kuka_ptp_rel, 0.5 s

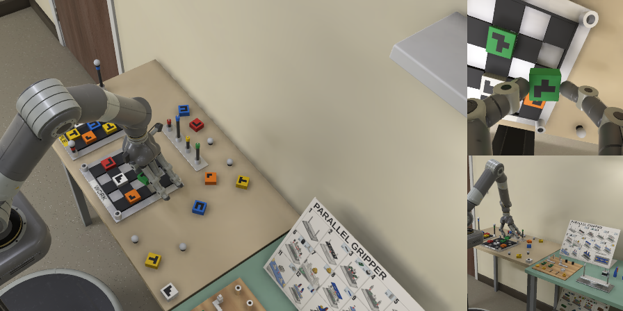R joints 37 31 43 122 -50 46 99, 508 -13 98, 2 -5 -100, 20 -98 5, 35, tips 0 -31 176, 30 116 165, 0 28 178, -30 115 165. Torso joints 755. Base. Camera 18 -880 1476, 43 43 -79, 75 -66 5

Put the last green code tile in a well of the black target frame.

PTP_REL {A1 -13.83, A2 -4.41, A3 -0.58, A4 9.39, A5 2.22, A6 -5.85, A7 31.37}
GRIP(20.8)
